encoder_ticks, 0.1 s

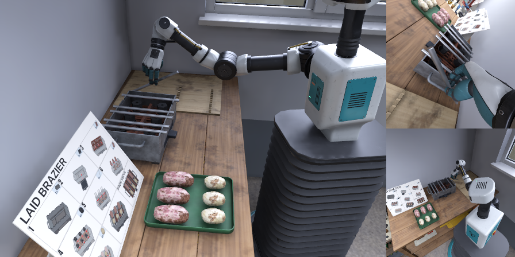R joints 76 22 54 44 -111 -74, 642 -352 975, 11 -10 -99, 29 95 -7, 6, tips 15 36 124, 24 57 125, 6 57 125, -10 42 56, -22 41 51. Torso joints 256. Base. Camera 638 867 1561, -12 -82 -57, -99 12 3
2913,2294,2659,2554,782,1207,6,15,36,124,24,57,125,6,57,125,-10,42,56,-22,41,51,256,0,0,2048

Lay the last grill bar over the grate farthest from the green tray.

2930,2215,2651,2494,793,1228,0,17,49,119,23,51,123,6,52,123,-11,43,56,-21,41,51,256,0,0,2048
